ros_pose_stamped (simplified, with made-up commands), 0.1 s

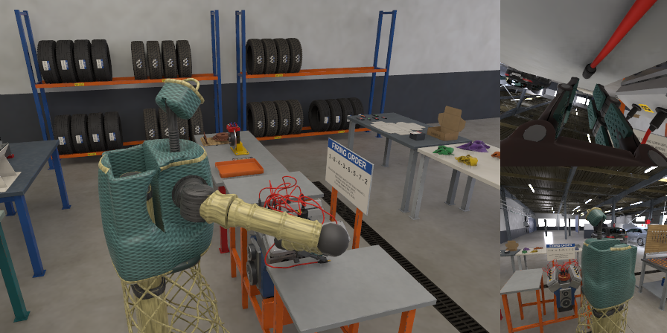R 689 -218 54, 87 -21 -45, 24 97 0, 28. Base. Camera -278 -1453 1128, 39 84 -37, 91 -42 -1
pose: {position: {x: 0.6891, y: -0.2178, z: 0.0545}, orientation: {x: 0.101, y: 0.846, z: -0.062, w: 0.521}}
gripper: {position: 0.0280}
base: {forward: 0.0000, left: 0.0000, turn_left: 0.000}

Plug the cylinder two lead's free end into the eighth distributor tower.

pose: {position: {x: 0.6878, y: -0.2199, z: 0.0361}, orientation: {x: 0.101, y: 0.846, z: -0.060, w: 0.520}}
